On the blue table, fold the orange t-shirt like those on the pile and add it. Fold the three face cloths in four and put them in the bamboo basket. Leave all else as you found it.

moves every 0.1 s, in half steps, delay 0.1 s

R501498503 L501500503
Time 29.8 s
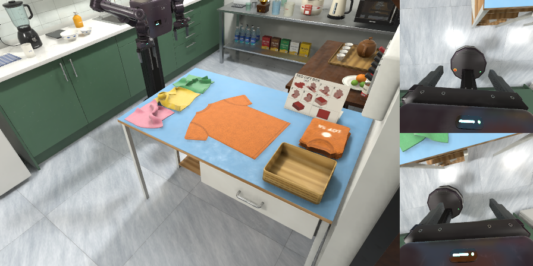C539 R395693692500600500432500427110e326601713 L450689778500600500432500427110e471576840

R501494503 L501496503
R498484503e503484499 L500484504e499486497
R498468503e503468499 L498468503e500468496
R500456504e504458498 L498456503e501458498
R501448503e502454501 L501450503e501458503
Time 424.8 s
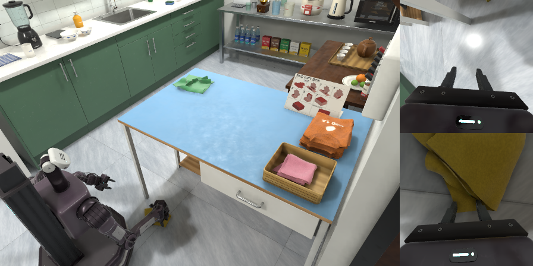C539 R408934520500600500540501592045e373852444 L313880569534582546452558434047e209822523

R502504504
R501504503500500500490
R501504503500500500490
R501504503500500500490
R501504503500500500490
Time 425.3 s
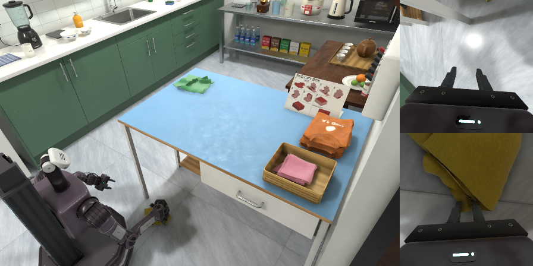C539 R409933521500600500540500592019e374852444 L313880569534582546452558434047e209822523

R499504502500500500494
R499504502500500500492
R501506503
hold
R501504503
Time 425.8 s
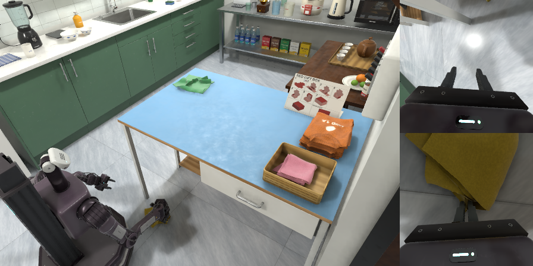C539 R409933522500600500540500592007e374851445 L313879569534582546452558434047e209822523

hold
hold
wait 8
R500490500
R499474502503500499500
R494456501509502496500
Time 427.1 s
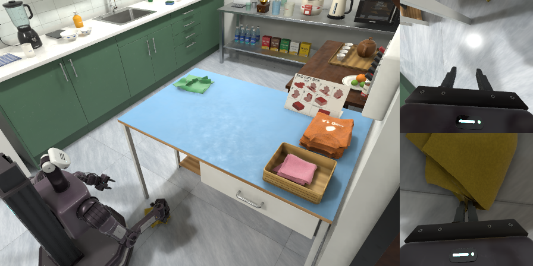C539 R409932522500600500540500592007e373852445 L313880569534582546452558434047e209822523

R491442499514506492500
R485436498518506490500
R480432497518506490495
R480430497517506492500
R482428498514504492500
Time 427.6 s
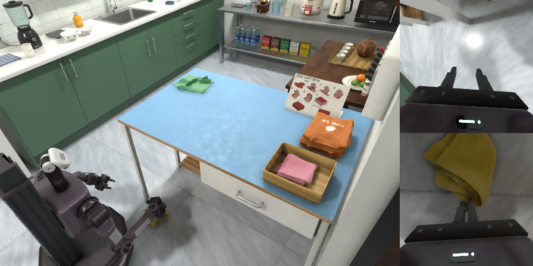C539 R405915522508599514544484588006e366854432 L313879569534582546452558434047e209822523

R483430497512504491500
R482430498514504492500
R482430498514504492500
R482430498513504494500
R482430498513504494500
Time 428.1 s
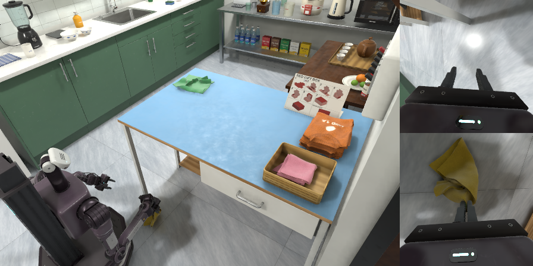C539 R401898521516596525545471584004e362854425 L313880569534582546452558434047e209822523

R481430500514504492500
R481430500514504492500
R484430499514504492500
R482430498513504494500
R482430498511504493500
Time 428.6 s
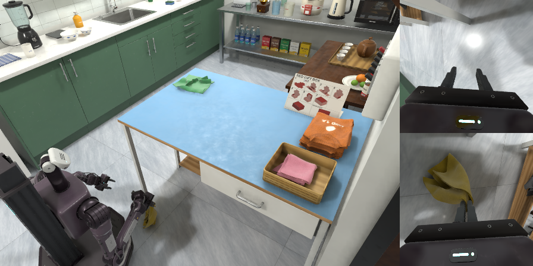C539 R396877521524590537546456577004e361853418 L313880569534582546452558434047e209822523

R483430501514506492500
R483430501514504492500
R481430500514504492500
R481430500514504492500e542492497
R481430500514504492500e540494504
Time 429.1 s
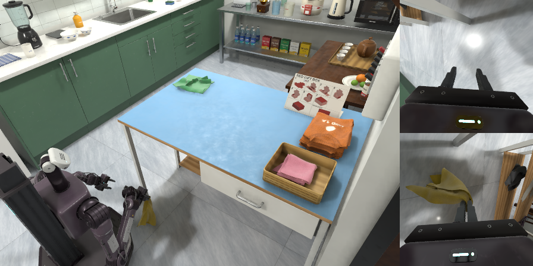C539 R390857521532583546545444569004e371851416 L313880569534582546452558434047e209822523

R483430501513504494500e535496512
R486438500510504495500e524498517
R486450500510502495500e486508531
R487462502508502495500e425522550
R494476501504502498500e386524566
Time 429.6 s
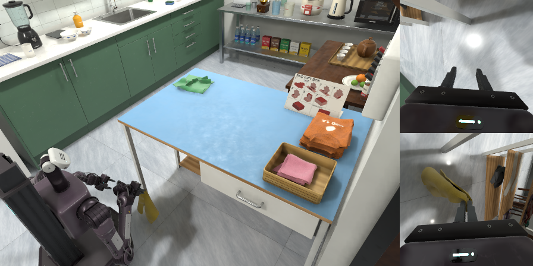C539 R386841521538575554544434561004e368853424 L313880569534582546452558434047e209822523

R498488499e419512544
R501498498501500498500e472502515
Re499500502
hold
hold
